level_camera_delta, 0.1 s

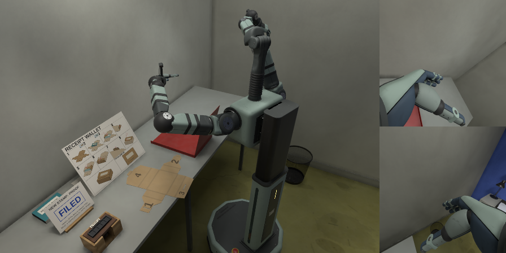R 435 453 1716, -4 79 61, 100 2 3, 81, tips 13 -10 103, 18 89 104, 3 90 105, -11 90 102. L -118 585 1397, 76 13 63, 64 -31 -70, 81, tips 13 10 103, 18 -89 104, 3 -89 105, -11 -89 102. Base. Camera 1061, -2 56 83, 100 3 0

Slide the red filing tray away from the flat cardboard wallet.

R499500501 L494541501500507519490t500491501i500509501m500509500r500509500 B500500500
